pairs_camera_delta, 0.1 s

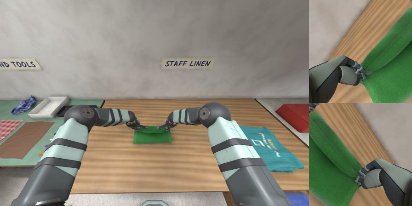R 92 201 790, 1 85 53, -4 -53 85, 0, tips 12 36 103, 14 49 105, 3 49 104, -10 44 102. L -123 202 788, 1 84 54, 5 54 -84, 0, tips 12 -38 103, 17 -50 106, 3 -48 104, -11 -43 102. Base. Head 0 42. Camera 1535, 0 -74 -67

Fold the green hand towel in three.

R: position x=+0 y=+3 z=+10 rotation rx=+0.0 ry=+0.1 rz=+0.0 thumb thumb_x=+4 thumb_y=+24 thumb_z=-13 index index_x=+2 index_y=-18 index_z=-7 middle middle_x=+1 middle_y=-6 middle_z=-2 ring ring_x=+0 ring_y=+1 ring_z=+0 | L: position x=-1 y=+4 z=+9 rotation rx=+0.0 ry=-0.1 rz=+0.0 thumb thumb_x=+4 thumb_y=-22 thumb_z=-12 index index_x=-1 index_y=+18 index_z=-8 middle middle_x=+1 middle_y=+6 middle_z=-2 ring ring_x=+0 ring_y=+0 ring_z=+0
